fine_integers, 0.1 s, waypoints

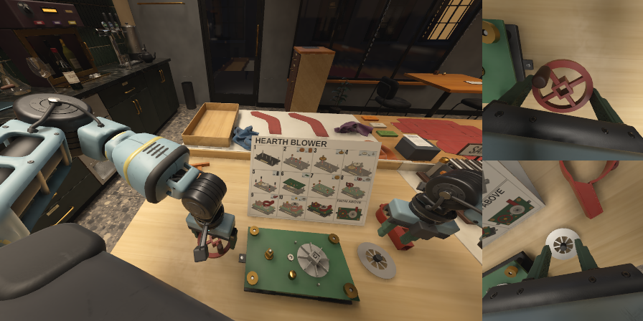R 534 -301 97, 0 0 -100, -3 -100 0, 44. L 349 175 82, 1 1 -100, -8 100 1, 99. Base. Camera 184 30 559, 71 27 -65, 36 -93 0
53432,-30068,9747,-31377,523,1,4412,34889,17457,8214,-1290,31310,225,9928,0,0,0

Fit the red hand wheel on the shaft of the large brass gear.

60559,-41388,7052,-31186,-3842,-106,4412,35794,11733,10810,5912,30801,197,8933,-5,-3,0
